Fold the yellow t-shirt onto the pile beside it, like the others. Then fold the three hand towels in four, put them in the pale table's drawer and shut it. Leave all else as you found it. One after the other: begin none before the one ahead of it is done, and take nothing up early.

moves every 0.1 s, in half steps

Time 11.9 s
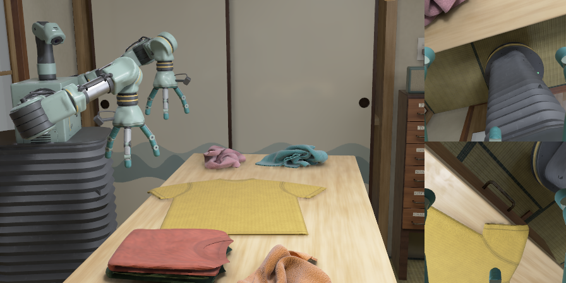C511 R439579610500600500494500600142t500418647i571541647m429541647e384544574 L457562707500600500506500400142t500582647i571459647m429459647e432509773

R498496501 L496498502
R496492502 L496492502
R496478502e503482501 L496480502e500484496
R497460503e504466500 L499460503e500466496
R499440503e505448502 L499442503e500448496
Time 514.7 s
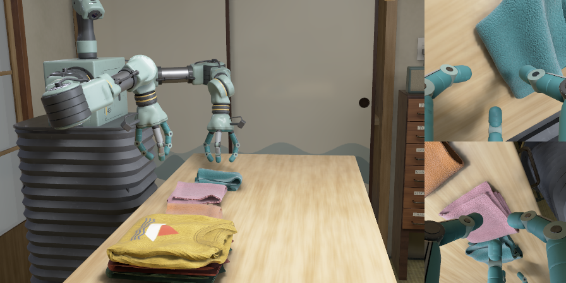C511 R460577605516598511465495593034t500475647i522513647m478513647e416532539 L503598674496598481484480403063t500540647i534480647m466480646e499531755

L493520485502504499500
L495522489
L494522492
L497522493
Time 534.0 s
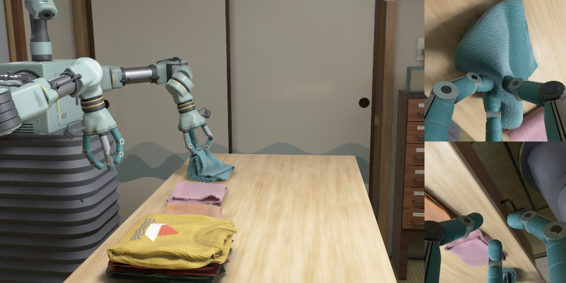C511 R429577581516598511466495594034t500475647i522513647m478513647e385532516 L487594677527596495594472482007t500515645i511497644m495494642e462528750

L464532508499500492500
L464530508499500492500
L466530507
L468528508498500496500
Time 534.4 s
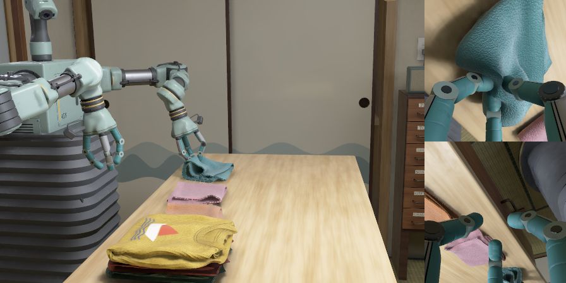C511 R429577581516598511466495594034t500475647i522513647m478513647e385532516 L481600679531595494593468482007t500515645i511497644m495495642e461532752

L470526507498500496500
L472524506
L474522505500500496500
L477522504
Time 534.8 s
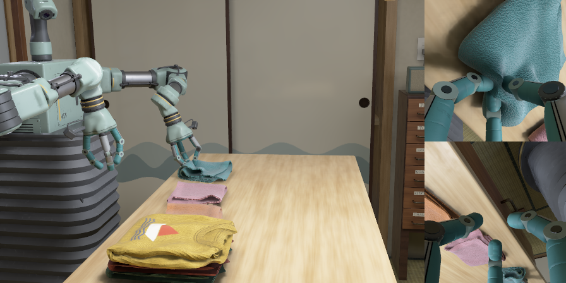C511 R429577581516598511466495594034t500475647i522513647m478513647e385532516 L477604679533594494593467482007t500515645i511497644m495495642e461536752

L480518505
L482516504499500498500
L485514505
L486512504
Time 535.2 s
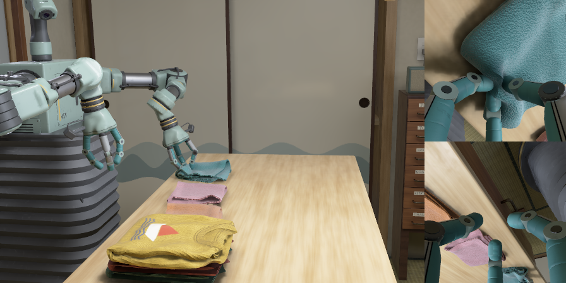C511 R429577581516598511466495594034t500475647i522513647m478513647e385532516 L474607680534594494592466482007t500515645i511497644m495495642e461538752

L488510503
L490506502
L492504501
hold
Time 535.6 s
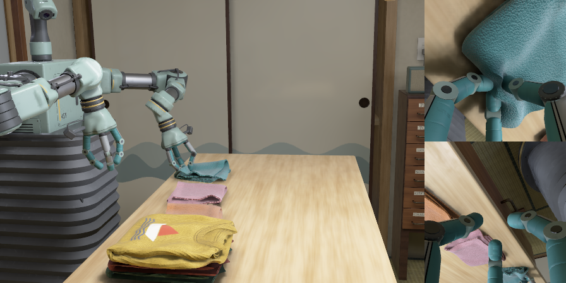C511 R429577581516598511466495594034t500475647i522513647m478513647e385532516 L473608680534594493592465482007t500515645i511497644m495494642e461539752

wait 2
Lt500481490m518513486
L496500502t500489494i485505491m509508493
L495498502501500502500t500506499i503495499m491497501
L493498503t500517502i516487503m477490504
L493496503500500504500t500518502i519486503m475489504
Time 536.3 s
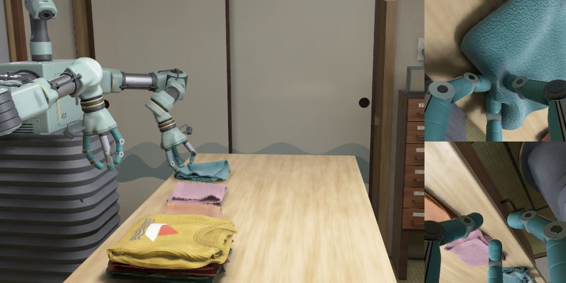C511 R429577581516598511466495594034t500475647i522513647m478513647e385532516 L472608680533594494592466482020t500522645i515492644m487491644e461539752

L492496501t500516502m481490503
Lt500511501i507496501m491495501
L492496501501500502500t500502500i502499500m496497501
L492496501i499501500m500499500
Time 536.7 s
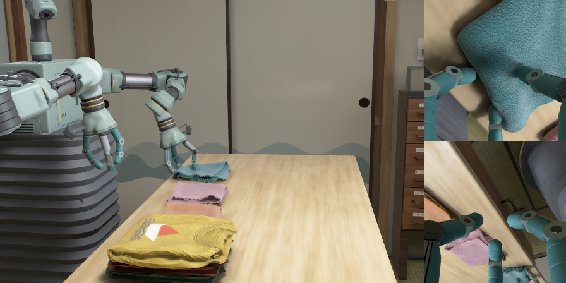C511 R429577581516598511466495594034t500475647i522513647m478513647e385532516 L472608681532595494593467482055t500538647i530483647m470483646e460539753

L492496501501500502500t500493499i494504498m506503499
L493496503t500490498i488507496m512507496
L493496503501500502500t500489497i486508495m514508495
Lt500493499i492504498m508505498
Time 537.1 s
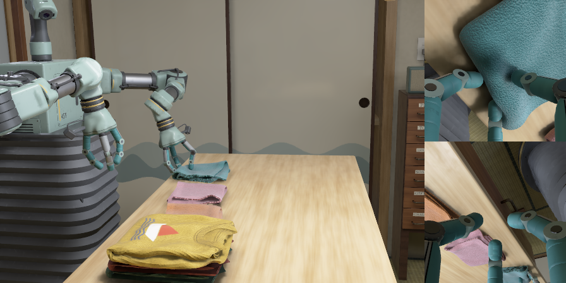C511 R429577581516598511466495594034t500475647i522513647m478513647e385532516 L471608681531595494593468482038t500530645i522488644m478487644e461539753

L495496502501500502500t500497500i498501501m502501501
Lt500500501i502499502m498499502
Li502499502m498499502
Li502499502
L498498501t500500501i502499501m498499501
hold
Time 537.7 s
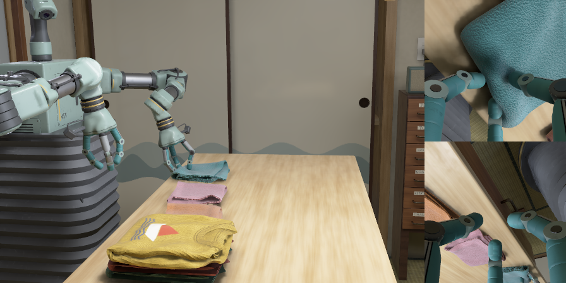C511 R429577581516598511466495594034t500475647i522513647m478513647e385532516 L470608681530595495593469482032t500526646i520488646m480488645e461538753

hold
Li501500501m499500501
Lt500501500
L496492502t500503500i504498501m497498501
L495486502499500503500t500508501i508495501m492495501
L493474503500500504500t500510500i511493500m489493500
L490466502501500506500t500502500i504498500m496498500
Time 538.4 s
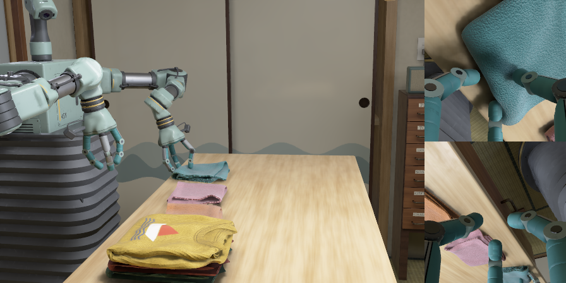C511 R429577581516598511466495594034t500475647i522513647m478513647e385532516 L470607681530595494594470482044t500532647i525485647m474485647e460538753

L488460503t500506500i507496500m493496500
L488458503500500504500t500505500
L490456507i505497500
L489456509500500504500
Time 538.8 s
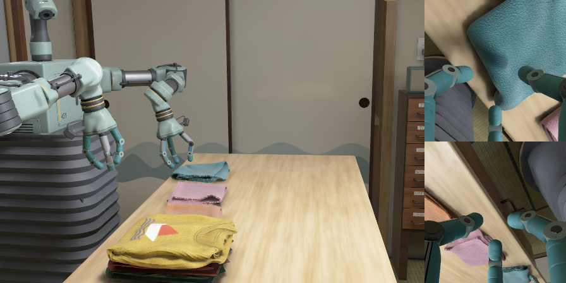C511 R429577581516598511466495594034t500475647i522513647m478513647e385532516 L468600681527596495595473482061t500539647i533481647m467481647e460533754

L490454511
L489456514
L491456513501500502500
L491456513501500502500
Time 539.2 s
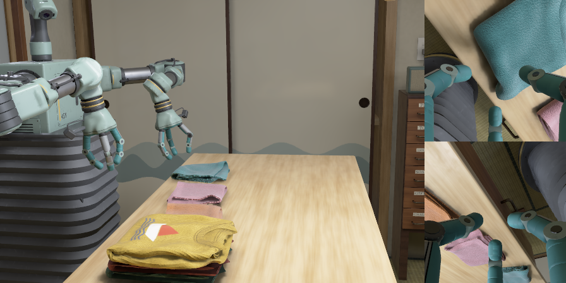C511 R429577581516598511466495594034t500475647i522513647m478513647e385532516 L466593683525597495595474482063t500540646i535480647m466480647e459529756

L491458513
L491460513501500502500
L492466512501500502500
L493474510
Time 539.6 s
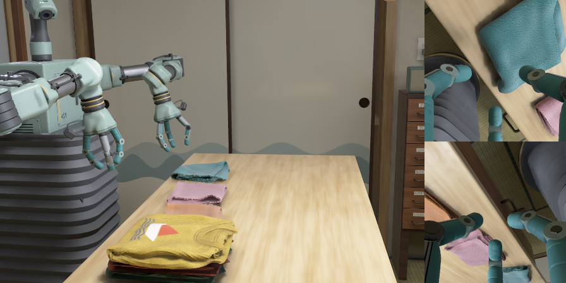C511 R429577581516598511466495594034t500475647i522513647m478513647e385532516 L465586685524597495595475482063t500540646i535480647m466480647e458525758

hold
hold
L498496501
hold
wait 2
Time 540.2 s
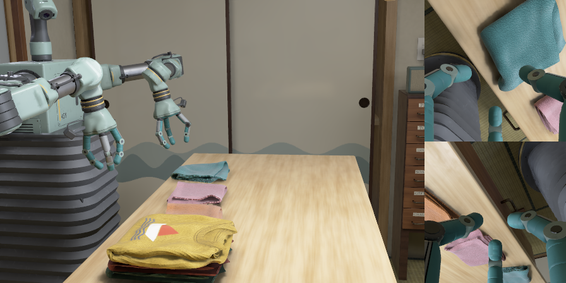C511 R429577581516598511466495594034t500475647i522513647m478513647e385532516 L465585686524597495595476482063t500540646i535480647m466480647e457524758

B499500500
B493503500
B482509500
B468515500
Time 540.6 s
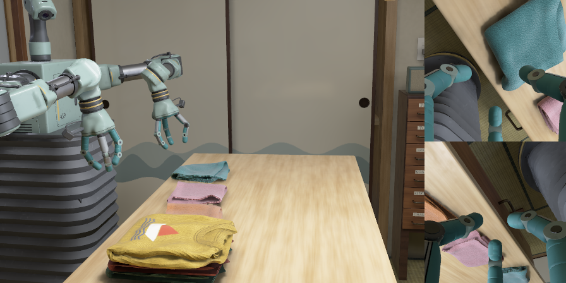C511 R426578583515598511466494594034t500475647i522513647m478513647e382532517 L462585687523597496595476482063t500540646i535480647m466480647e455524760

B456521500
B447525500
B442528499
B440528499
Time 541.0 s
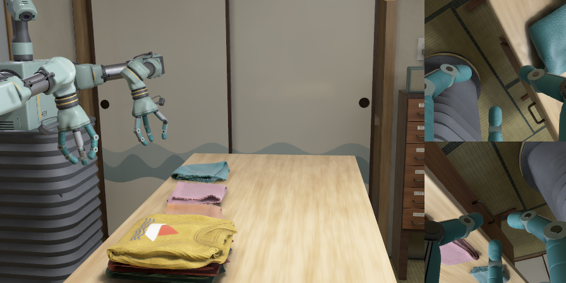C511 R408576596516598511466495594034t500475647i522513647m478513647e365532530 L444584701524597495595475482063t500540646i535480647m466480647e437524773

B443527499
B449525500
B458521500
B469515500
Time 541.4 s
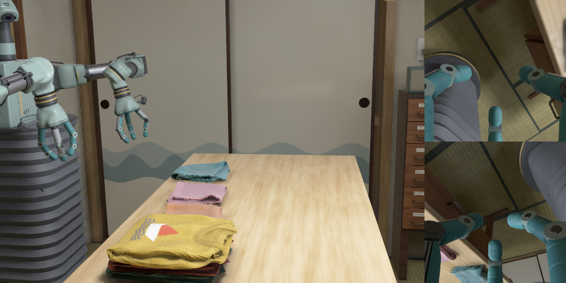C511 R390577610516598511466495594034t500475647i522513647m478513647e346532544 L426584714524597495595475482063t500540646i535480647m466480647e419524786

B482508500
hold
hold
B500500500
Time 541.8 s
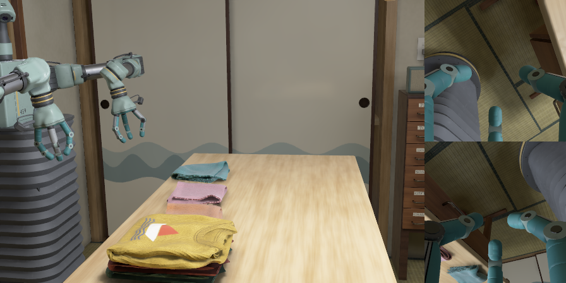C511 R387577612516598511466495594034t500475647i522513647m478513647e342532547 L423585717524597495595476482063t500540646i535480647m466480647e415524789

B498501500
B496502500
B495503500
B494503500
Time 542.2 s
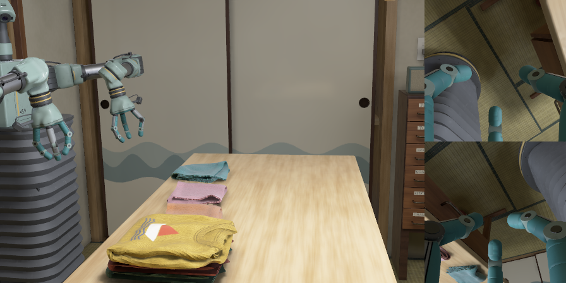C511 R384577614516598511466495594034t500475647i522513647m478513647e341532548 L421584718524597495595475482063t500540646i535480647m466480647e414524790

B494503500
B493503500
B493503500
B492504500
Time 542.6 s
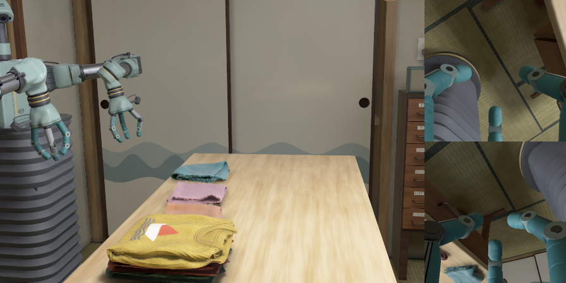C511 R383577615516598511466495594034t500475647i522513647m478513647e339532550 L419585720524597495595476482063t500540646i535480647m466480647e411524792

B491504500
B490505500
B490504500
B490505499
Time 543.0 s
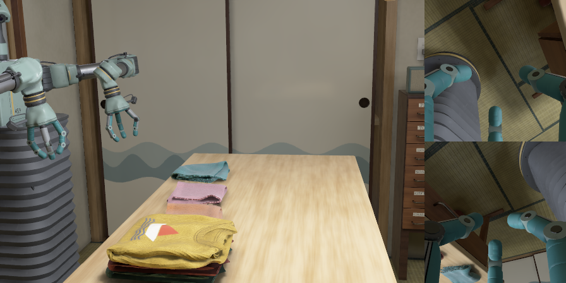C511 R379577618516598511466495594034t500475647i522513647m478513647e335532552 L415584722524597495595476482063t500540646i535480647m466480647e408524794

B490505499
B490505500
B490505500
B489505500
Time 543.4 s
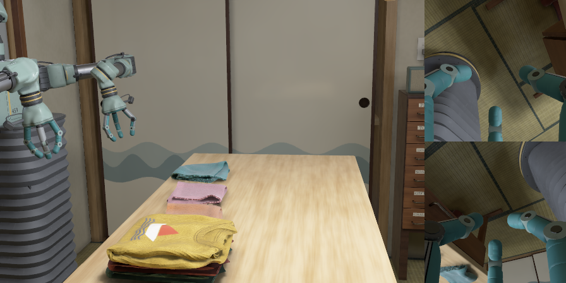C511 R375577620516598511466495594034t500475647i522513647m478513647e332532555 L412585725524597495595476481063t500540646i535480647m466480647e404524797

B489505500
B489505500
B490505500
B490505500
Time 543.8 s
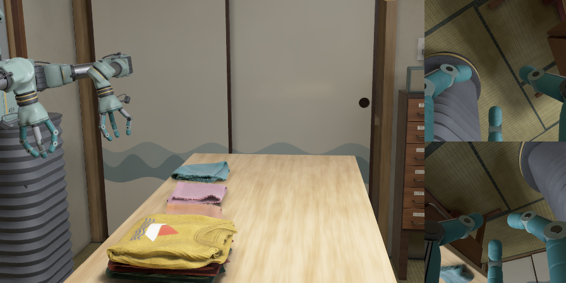C511 R371577623516598511466495594034t500475647i522513647m478513647e327532557 L408584728524597495595476481063t500540646i535480647m466480647e401524800

B491504500
B491504500
B492504500
B492504500
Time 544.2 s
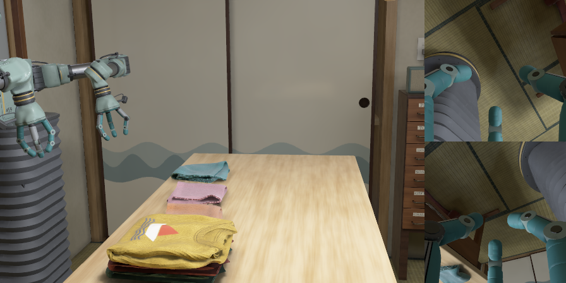C511 R368577626516598511466495594034t500475647i522513647m478513647e324532560 L405585730524597495595476481063t500540646i535480647m466480647e397524802

B492504500
B493503500
B494503500
B495503500
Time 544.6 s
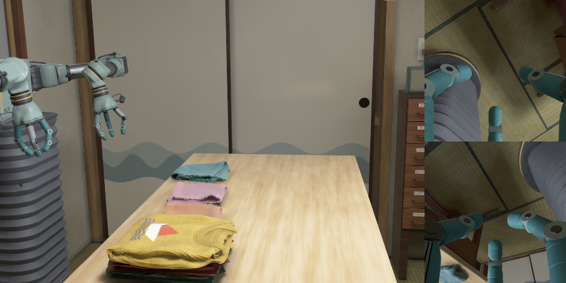C511 R366577627516598511466495594034t500475647i522513647m478513647e322532562 L402584732524597495595476481063t500540646i535480647m466480647e395524804

B495502500
B497501500
B498501500
B498501500
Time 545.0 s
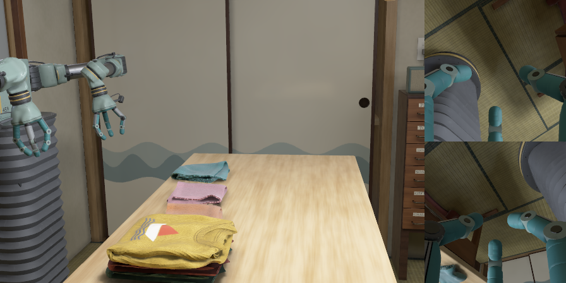C511 R365577628516598511466495594034t500475647i522513647m478513647e321532563 L401584732524597495595476481063t500540646i535480647m466480647e394524805

hold
hold
hold
hold
hold
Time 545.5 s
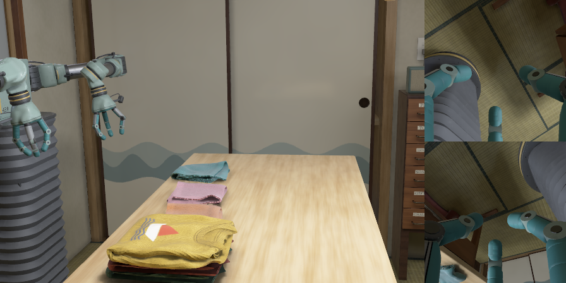C511 R365577628516598511466495594034t500475647i522513647m478513647e320532563 L401585733524597495595476481063t500540646i535480647m466480647e393524805

hold
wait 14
R498506501e503508501 L498506501e501510497
R498520501e503524501 L498520501e500524500
R498540501e503544501 L498540501e500544500
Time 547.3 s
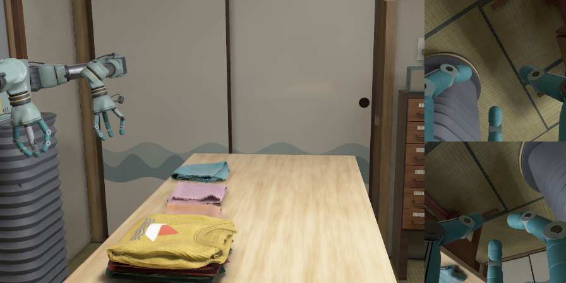C511 R365577628516598511466495594034t500475647i522513647m478513647e320533563 L401585733524597495595476481063t500540646i535480647m466480647e393525805

R498556501e503560501 L498556501e500560500
R498566501e503566501 L498566501e502568499
R498566501e500564500 L498566501e502566499
R499558503e503558501 L498560501e502560499
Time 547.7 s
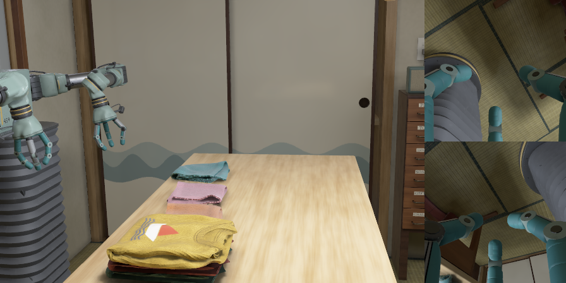C511 R365589628516598511466495594034t500475647i522513647m478513647e320543563 L401596732524597495595476481063t500540646i535480647m466480647e394535805

R496548502e503550501 L498550501e500552500
R496538502e504548500 L498538501e500546500
R498524501e504534500 L498524501e500534500
Le500520500
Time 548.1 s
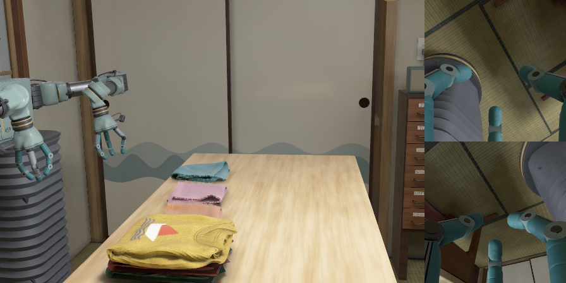C511 R364596628516598511466495594034t500475647i522513647m478513647e320551563 L401604732524597495595476481063t500540646i535480647m466480647e394543805

hold
hold
hold
R505502502499500498500t500494500i505503500m495503500
R515504500
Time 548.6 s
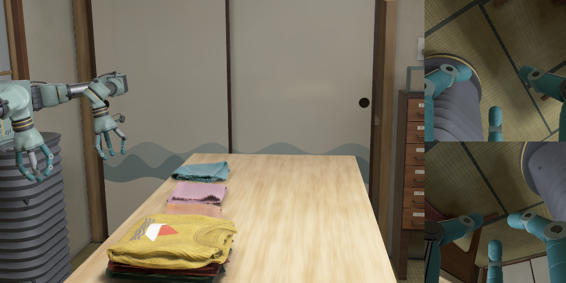C511 R365596628516598511466495594037t500474647i523513647m477513647e320552563 L401604732524597495595476481063t500540646i535480647m466480647e394544805

R529506500496500495500
R541508499495502494500
R556510499492502493500
R566512496491502491500
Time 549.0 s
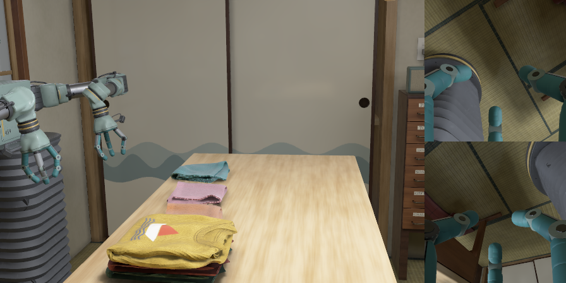C511 R371598628519598508466499594046t500469647i527515647m473515647e324553564 L401604732524597495595476481063t500540646i535480647m466480647e394544805

R575514497491502489500
R579514495490502487500
R582514496492502486500
R583514495490502487500
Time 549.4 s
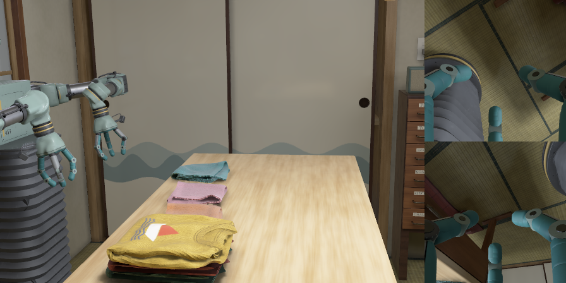C511 R384601627525597503468505594046t500469647i527515647m473515647e332554567 L401604732524597495595476481063t500540646i535480647m466480647e394544805

R582516496490502487500
R581518494490500487500
R579518495491502489500
R576520494492502488500
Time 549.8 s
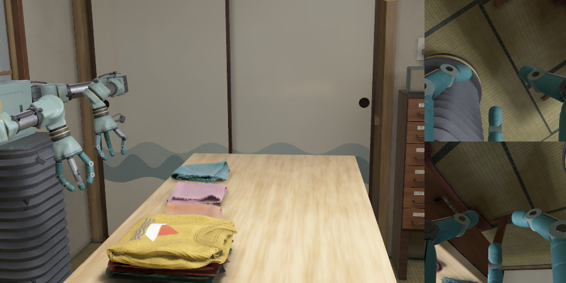C511 R398604625531595497469513594046t500469647i527515647m473515647e339556570 L401604732524597495595476481063t500540646i535480647m466480647e394544805

R575522492492502488500
R573526491492500488500
R570532490493500490500
R568538491e530522522
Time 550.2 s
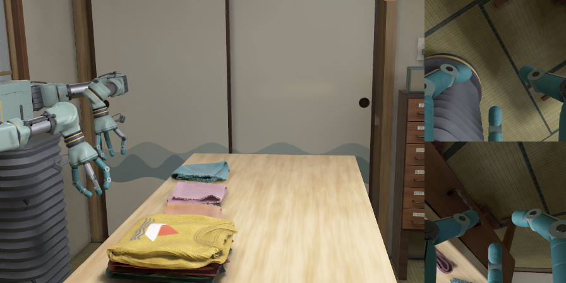C511 R411608624537593493470518594046t500469647i527515647m473515647e344559574 L401604732524597495595476481063t500540646i535480647m466480647e394544805

R566544490498500495500e527522521
R566548490499500494500
R561550490
R559550491500500496500
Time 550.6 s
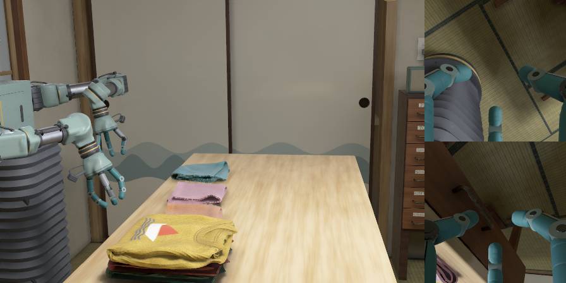C511 R422616622539592493471520593046t500469647i527515647m473515647e349563577 L401604733524597495595476481063t500540646i535480647m466480647e394544805

R551544492500500496500
R543538494
R532528494498500496500
R524520496
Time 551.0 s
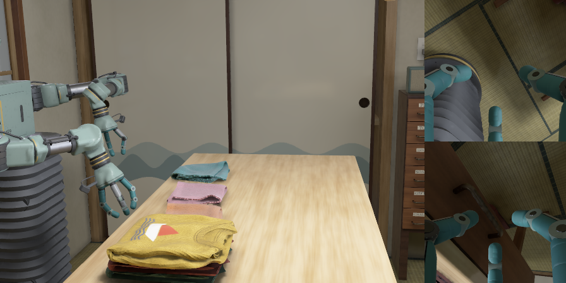C511 R431624620541591493471520593046t500469647i527515647m473515647e352568581 L401604732524597495595476481063t500540646i535480647m466480647e393544805

R514510498
hold
hold
hold
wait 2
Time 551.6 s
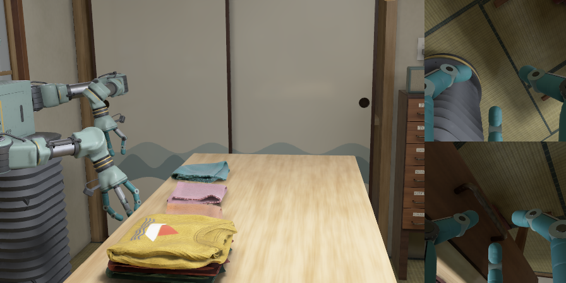C511 R433625620541591492471521593046t500469647i527515647m473515647e353569582 L401604733524597495595476481063t500540646i535480647m466480647e393544805

hold
R497496499
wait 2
R500498500t500502499i497499499m503498499
R502500499t500508497i489494496m511494496
R504504498t500502500i497498499m503498499
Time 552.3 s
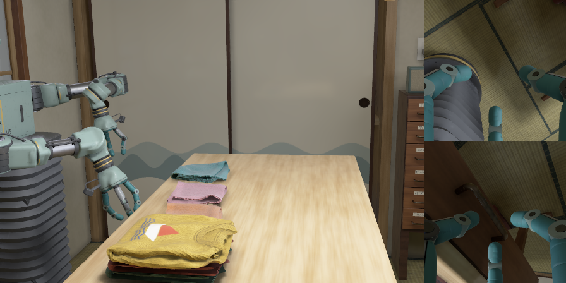C511 R433625620541591492471521593039t500472645i523514645m477513646e353569582 L401604733524597495595476481063t500540646i535480647m466480647e393544805

R506506499t500508498i490494496m510494496
R506506499t500497502i503502502m497502502
R508506499499498498500t500503499i495497499m505497499
R508506499t500497502i505503503m495503503
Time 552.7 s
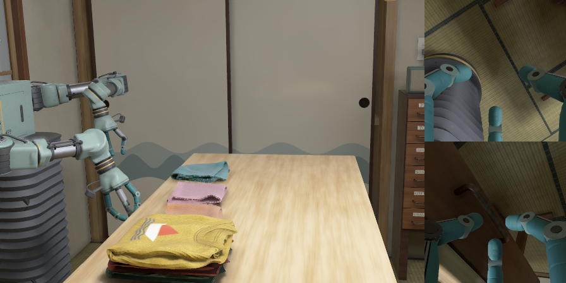C511 R434627620541591492471521593031t500474646i519511645m481511645e353569582 L401604733524597495595476481063t500540646i535480647m466480647e393544805

R508508499
R508508499t500498501
R508510499
R508508499
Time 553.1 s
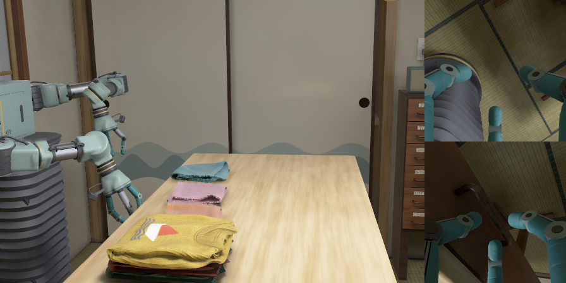C511 R436628619542591492471522593037t500473647i523513647m477513647e354571583 L401604733524597495595476481063t500540646i535480647m466480647e393544805

R508510499500498500500
R508508499
R506510499
R504510500
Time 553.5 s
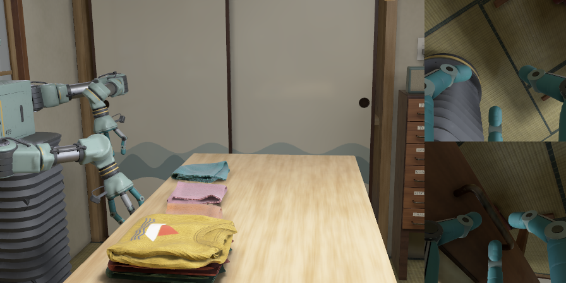C511 R437630619542591492470522593037t500473646i523513647m477513647e354572584 L401604733524597495595476481063t500540646i535480647m466480647e393544805

R504510498
R505510498
R506510499
R504510500
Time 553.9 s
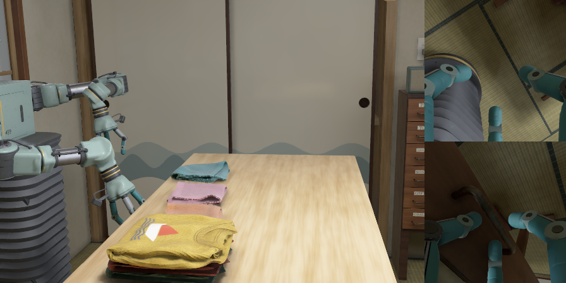C511 R439633619542591493470522593037t500473646i523513647m477513647e355573585 L401604733524597495595476481063t500540646i535480647m466480647e393544805

R504512500
R504510498
R504512500
R504510500
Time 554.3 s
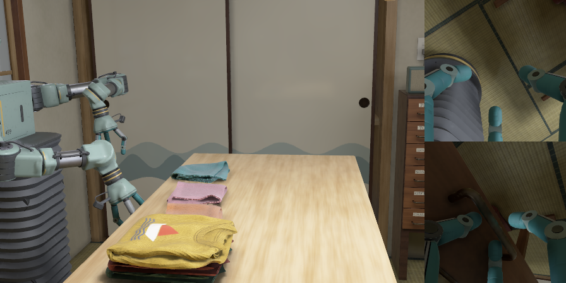C511 R440635618542591492470522593037t500473646i523513647m477513647e355574586 L401604733524597495595476481063t500540646i535480647m466480647e393544805

R504510500
R504510498
R502508499
R502506499
